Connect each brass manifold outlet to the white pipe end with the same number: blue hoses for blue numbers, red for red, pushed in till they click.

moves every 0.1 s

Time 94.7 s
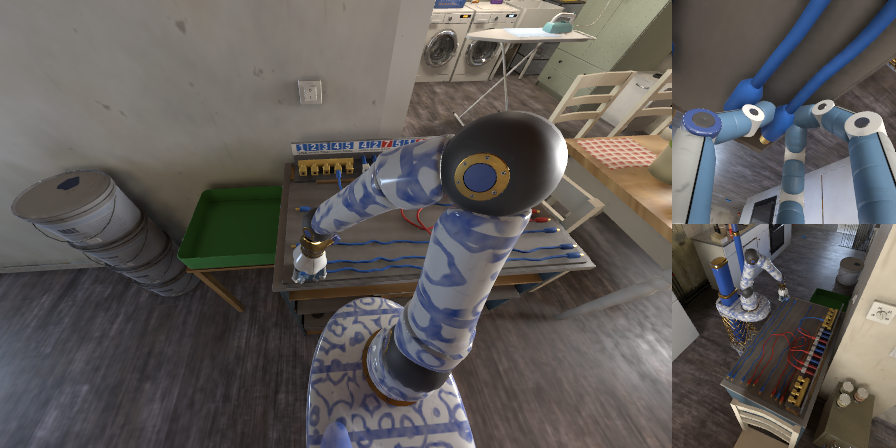C554 R475658319478598499521504402012t500484644i511510641m501511639e536537292 E496553

R499483500
R502469504t500538470i465476463m526473464
R507460510t500534476i469479471m522475472
R511459516499502500500t500535475i468478470m523475471e512494473
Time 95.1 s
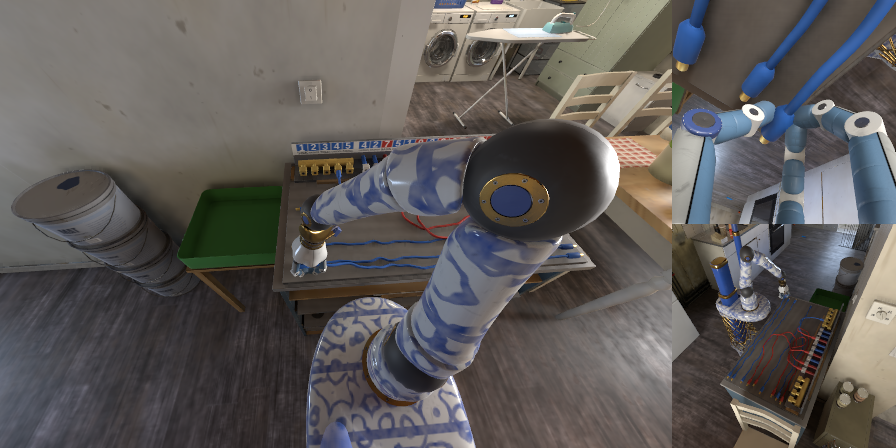C554 R476647321478598499521504402012t500484645i511509641m501511639e538534281 E496553

R513470520499515500500t500538471i465477464m526473465e510497482
R517483526499528501500t500539468i464476461m527473462e503498486
R522491534499534501500
R527494542500535500500
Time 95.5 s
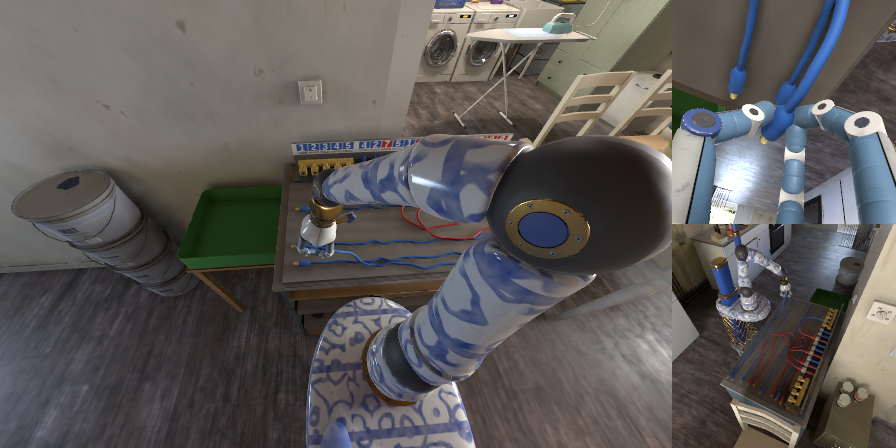C554 R483638332478597505488502401012t500484645i511509641m501511639e539533275 E496553

R529495546500536500500i463476461
R528496546500536500500
R529496547500536501500
R530496548500537500500
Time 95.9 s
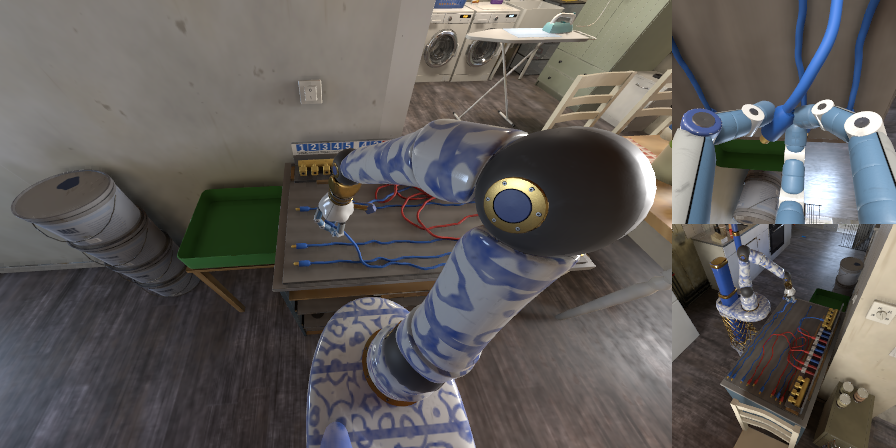C554 R495637351482597514441501419012t500484645i511509641m501511639e540534280 E496553

R529496547501537500500
R528497546501536500500
R525498543501536500500
R521500540501535500500
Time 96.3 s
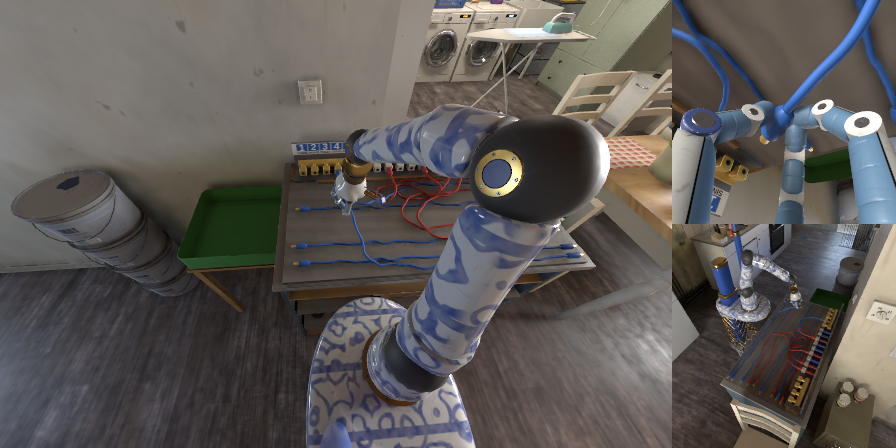C554 R507635370491597521409500459012t500484645i511509641m501511639e543537291 E496553

R517503541501528499500
R515508545501520499500
R510517550500511500500
R505525553
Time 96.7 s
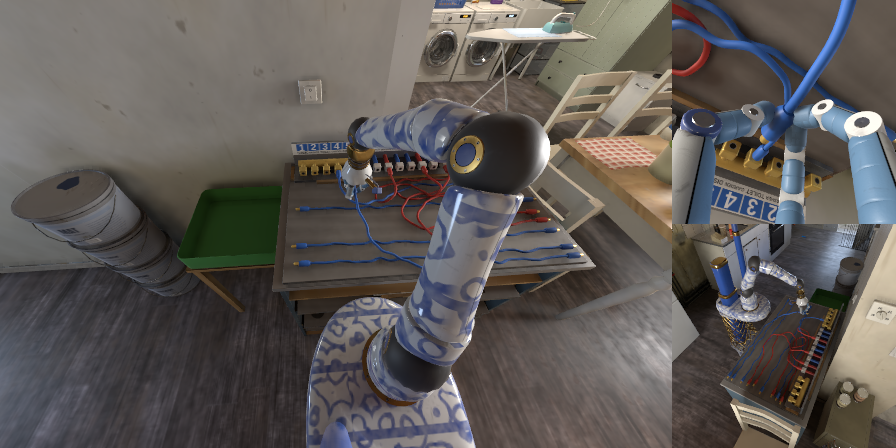C554 R513639388498597523401500489012t500484645i511509641m501511639e544544306 E496553

R500530554
R497529550
R496522540
R496514528
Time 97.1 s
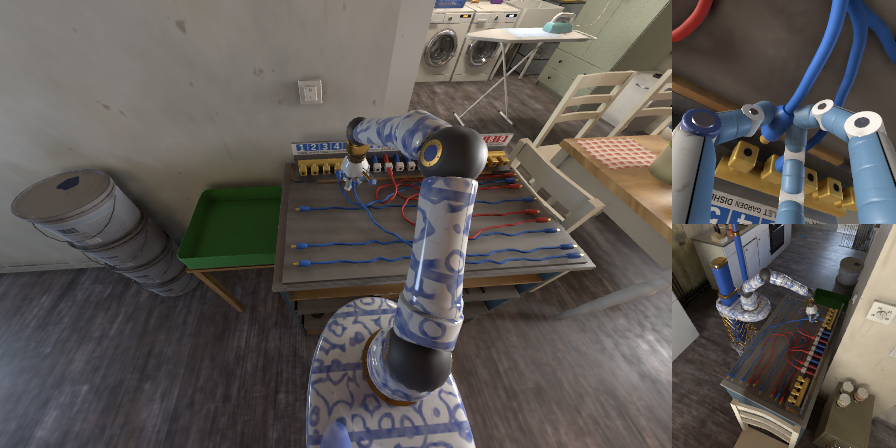C554 R513650408498598522401500490012t500484645i511509641m501511639e544559324 E496553

R497507515
hold
Rt500536474i467478469m524475470
Rt500531479i471481476m519477477
